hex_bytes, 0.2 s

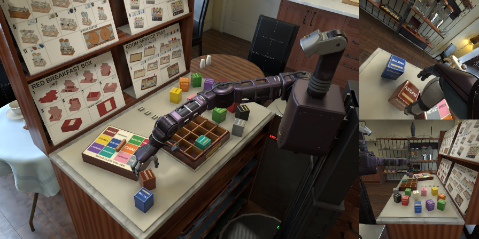R -99 879 755, 1 100 0, -89 1 -47, 68, tips 12 -1 105, 20 79 106, 5 80 105, -8 34 56, -18 33 50. Base. Camera 994, 2 64 77, 100 -3 0

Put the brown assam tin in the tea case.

7FC8008BF7EF7F982B27B800800800800800800800800800800800800800800800800800800
